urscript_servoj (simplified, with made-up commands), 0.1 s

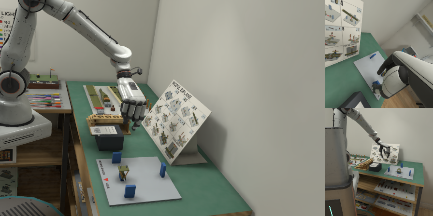R joints 38 6 119 -64 60 71, 371 -404 163, -13 0 -99, -15 -99 2, 22, tips 21 36 176, 22 98 178, 9 62 105, -14 57 94, -30 55 85. Torso joints 485. Base. Camera -599 -1291 793, 74 56 -38, 64 -75 16
servoj([0.6674, 0.1035, 2.0686, -1.1223, 1.0517, 1.2473])
rq_move(213)
set_thumb([0.021, 0.036, 0.176])
set_index([0.022, 0.098, 0.178])
set_middle([0.009, 0.062, 0.105])
set_ring([-0.014, 0.057, 0.094])
set_little([-0.030, 0.055, 0.085])
set_torso([0.485])
set_base([0.000, 0.000, 0.0000])

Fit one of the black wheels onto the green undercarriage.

servoj([0.5745, 0.0963, 2.0744, -1.0917, 1.0279, 1.2383])
set_index([0.022, 0.097, 0.178])
set_middle([0.008, 0.062, 0.106])
set_little([-0.029, 0.055, 0.085])
set_base([0.000, 0.000, 0.0005])
